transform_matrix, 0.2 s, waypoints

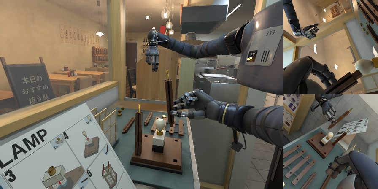R 451 -369 315, 0 0 -100, -1 100 0, 36, tips 15 22 125, 24 72 125, 6 72 126, -10 41 65, -22 39 59. L 396 53 214, 99 -4 -13, 1 97 -24, 15, tips 15 -31 124, 23 -61 125, 6 -61 125, -10 -43 56, -22 -42 51. Base. Camera 482 520 380, 4 -97 -24, -100 -5 2
right matrix: -1.000 -0.006 0.003 0.451 -0.006 1.000 0.003 -0.369 -0.003 0.003 -1.000 0.315; gripper: 0.036; thumb: 0.015 0.022 0.125; index: 0.024 0.072 0.125; middle: 0.006 0.072 0.126; ring: -0.010 0.041 0.065; little: -0.022 0.039 0.059
left matrix: -0.139 0.005 0.990 0.396 -0.240 0.970 -0.039 0.053 -0.961 -0.243 -0.134 0.214; gripper: 0.015; thumb: 0.015 -0.031 0.124; index: 0.023 -0.061 0.125; middle: 0.006 -0.061 0.125; ring: -0.010 -0.043 0.056; little: -0.022 -0.042 0.051
base: 0.000 0.000 0.000

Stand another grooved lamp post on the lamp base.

right matrix: -1.000 -0.005 0.011 0.451 -0.005 1.000 -0.003 -0.369 -0.011 -0.003 -1.000 0.314; gripper: 0.037; ring: -0.010 0.041 0.066; little: -0.021 0.039 0.060
left matrix: -0.069 0.107 0.992 0.386 -0.126 0.985 -0.115 0.067 -0.990 -0.133 -0.055 0.183; gripper: 0.000; thumb: 0.017 -0.051 0.117; index: 0.022 -0.051 0.122; middle: 0.006 -0.052 0.122; ring: -0.011 -0.043 0.055; little: -0.022 -0.042 0.052
base: 0.001 0.000 0.000
